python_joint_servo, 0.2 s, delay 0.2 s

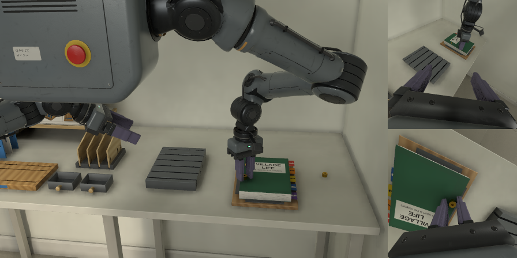R joints 25 60 -56 108 -72 -34 89, 326 -323 58, 0 0 -100, -56 83 0, 23. L joints -38 18 -22 144 -40 -44 -170, 224 -16 238, 39 -73 -56, -88 -47 0, 94. Torso joints 524. Base. Camera -711 -369 673, 90 17 -41, 17 -98 -4
right.servo_j([0.435, 1.048, -0.977, 1.891, -1.260, -0.595, 1.553])
right.gripper.move(0.023)
left.servo_j([-0.657, 0.317, -0.383, 2.509, -0.691, -0.773, -2.974])
left.gripper.move(0.094)
torso.move(0.524)
base.move(0.000, 0.000, 0.000)

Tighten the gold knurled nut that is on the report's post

right.servo_j([0.506, 1.067, -1.074, 1.894, -1.224, -0.571, 0.679])
left.servo_j([-0.658, 0.316, -0.383, 2.506, -0.688, -0.770, -2.979])
torso.move(0.525)
